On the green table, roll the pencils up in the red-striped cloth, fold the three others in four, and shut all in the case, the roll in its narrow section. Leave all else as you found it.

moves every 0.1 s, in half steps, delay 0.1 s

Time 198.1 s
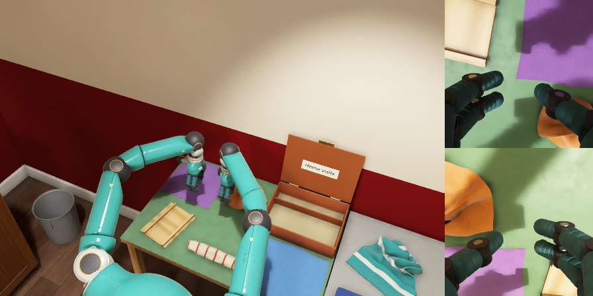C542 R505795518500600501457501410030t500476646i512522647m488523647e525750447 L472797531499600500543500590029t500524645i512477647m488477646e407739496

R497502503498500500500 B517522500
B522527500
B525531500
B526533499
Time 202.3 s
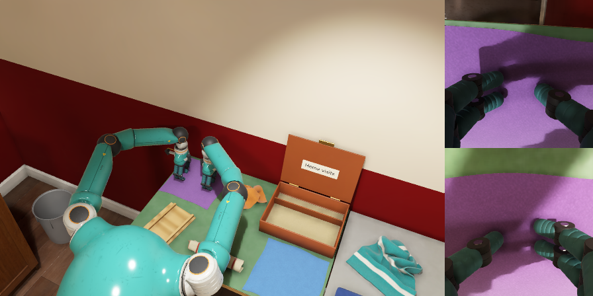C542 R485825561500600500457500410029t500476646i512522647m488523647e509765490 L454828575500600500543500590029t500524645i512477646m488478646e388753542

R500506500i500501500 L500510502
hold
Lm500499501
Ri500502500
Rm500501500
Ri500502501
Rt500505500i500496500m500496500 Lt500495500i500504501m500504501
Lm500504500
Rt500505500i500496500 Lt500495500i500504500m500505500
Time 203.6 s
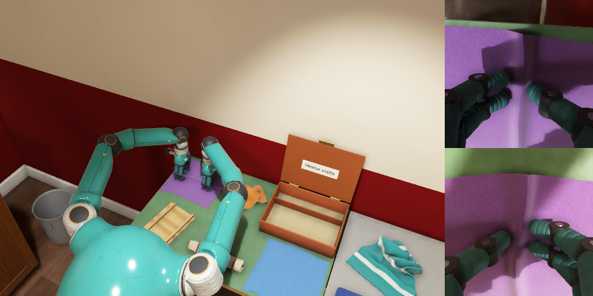C542 R485825561500600501457500410015t500484645i512516646m488516646e510765490 L454828575500600500543500590013t500515646i512484646m488485646e388753542

R502506500498500500500t500505500i500496500 Lt500495500i500504501m500504501
Rt500504500i500496500m500496500 L498512501t500495500m500504501
Rt500504500i500496500m500495500 Lt500495500i500504501m500504501
R500506502t500504500i500496500 L500512502t500495500i500504500m500505500
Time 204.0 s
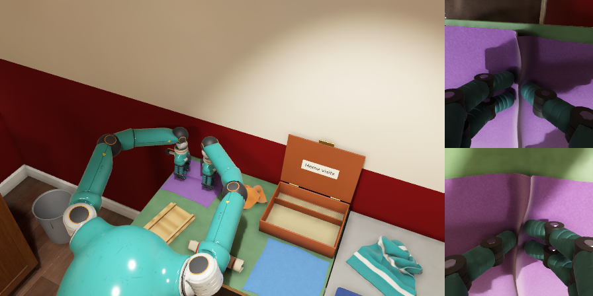C542 R486825561500600500457500410005t500489645i512512646m488512646e509765490 L454828575500600500543500590003t500510646i512488646m488490646e388753542

Rt500504500i500496500m500496500 L500510502t500495500i500504500m500505500
Rt500504500i500496500m500496500 Lt500495500i500504500m500505500
R500508500t500504500i500496500m500496500 L498512501t500499499i500505500m500505500
R500508500t500502500i500495500m500495500 L498512501m500501500
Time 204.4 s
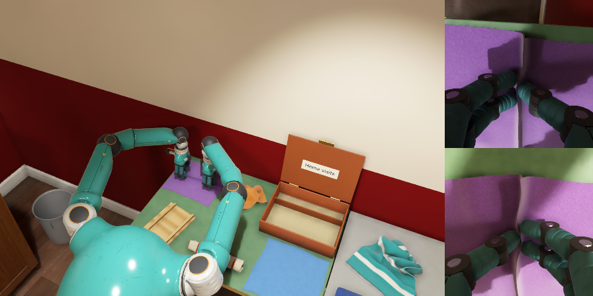C542 R485825561500600500457500410000t500492646i512509647m488509647e509765490 L454827575501600500543499590000t500508647i512491647m488492647e388753542

R500506500t500499500i500495500m500494500 Lt500499499i500506500
Ri500494500 Lt500494498i500503499m500504499
Rt500501499i500494499m500493499 Lt500487495i500507497m500509497
Rm500496499 L500510502t500481491i500511494m500513494
Rt500509496i500494497m500493497 Lt500480490i500513494m500515493
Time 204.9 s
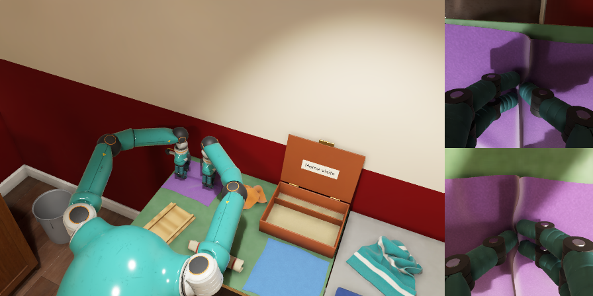C542 R485825561500600500457500410000t500489646i512505647m488505648e509765490 L454827575501600500543499590000t500509646i512493647m488493647e388753542

Rt500516493i500490495m500489494 L498510501
R502506500t500520490i500486493m500485492
L498512501
Rm500486493
R502506500
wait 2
L498510501
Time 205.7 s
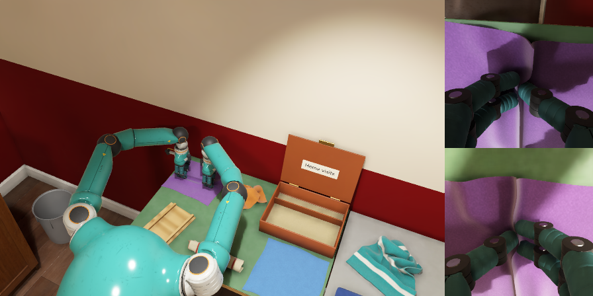C542 R485825561500600500457500410000t500491646i512505647m488504647e509765490 L454827575501600500543499590000t500508646i512493647m488493647e388753542

R502508500
L498512501
R502506500
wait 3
R502508500
L498510501
hold
hold
R502494500 L498498501
R502480500 L498484501
R502462500 L498464500
R502450499 L498448500
R504442499505500497500 L500442498502500499500
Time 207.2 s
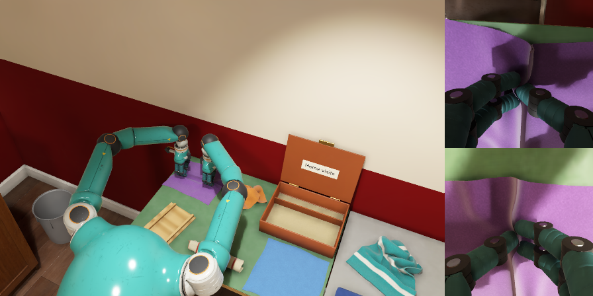C542 R485820561500600500457500410000t500491646i512504647m488504647e509762490 L454822575500600500543500590000t500506645i512494646m488494646e388750541

R504442499507500496500 L502442499507500497500
R505442497512502495500 L503442497514500495500
R505442495516500493500 L503442497516498493500
R508444494521500491500 L505444495519500490500
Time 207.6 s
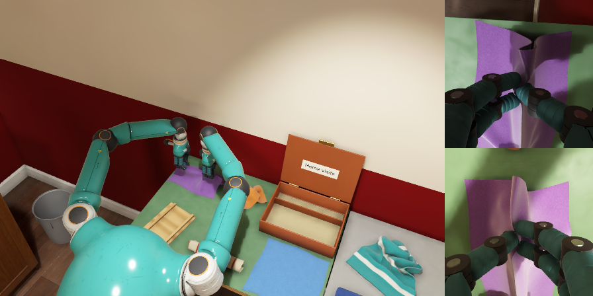C542 R486807560503600507457508410000t500491646i512504647m488504647e514754487 L455809575504600507543492590000t500506645i512494646m488494646e384743539

R507450496523500489500e535460473 L505450495523500489500
R507458496526500488500 L505460497527500488500
R507468496528500486500 L504468499530500487500e468472488
R507474497528500486500 L506474499528500486500
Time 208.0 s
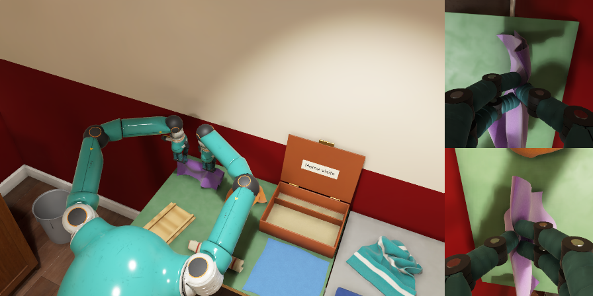C542 R488796560512596525459528413000t500491646i512504647m488504647e521747481 L456799574512596525541472587000t500506645i512494646m488494646e377737537

R507482497525500489500 L504482499526498488500
R504488499518500492500 L502488499518500492500
R504492501514500495500 L502490499512500495500
R502496500507500497500 L500496500507500497500
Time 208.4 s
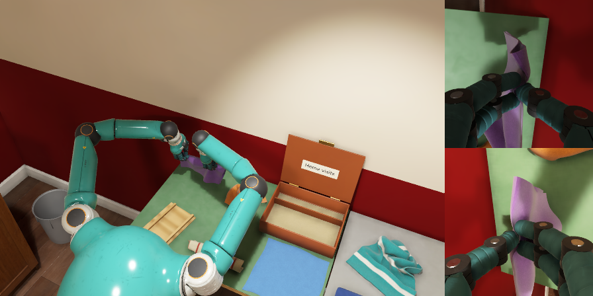C542 R489792560519589541462545419000t500492646i512504647m488504647e525744478 L458795574519589541539455581000t500506645i512494646m488494646e373734536

L500500502502500499500
L500502502
hold
hold
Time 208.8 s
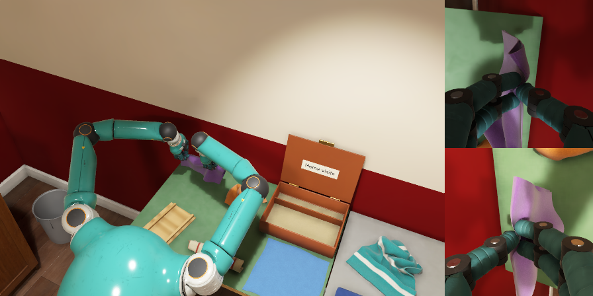C542 R489792560520588542462547420000t500492646i512504647m488504647e525744478 L458795574520588542538453580000t500506645i512494646m488494646e372734536

hold
hold
hold
hold
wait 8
